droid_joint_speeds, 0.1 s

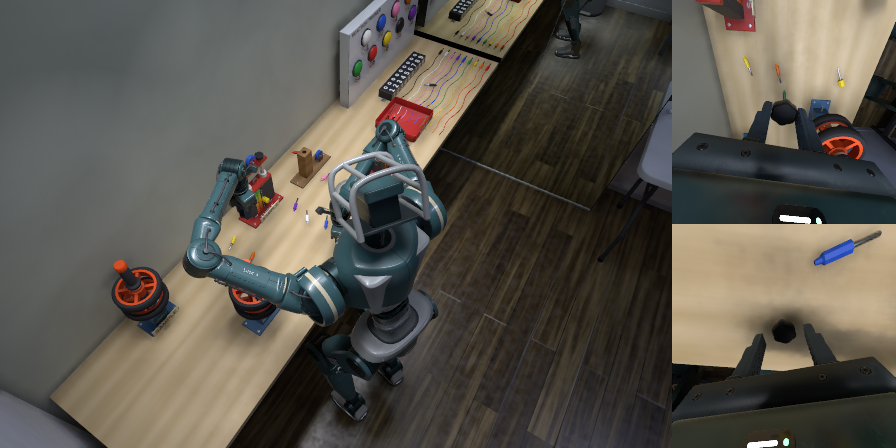R joints 101 29 -128 127 -103 59 64, 307 -112 39, 0 0 -100, 57 -82 0, 54. L joints 125 38 -110 96 116 -90 149, 461 174 314, 2 1 -100, -100 -9 -2, 33. Torso joints 372. Base. Camera -439 556 1521, 44 -38 -81, -67 -74 -1

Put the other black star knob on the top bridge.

[-0.29, 0.08, 0.13, -0.07, -0.19, 0.14, -0.02, 0.51, -0.01, 0.00, 0.00, 0.01, -0.01, 0.01, 0.01, 1.00, 0.006, 0.000, 0.000, 0.00]
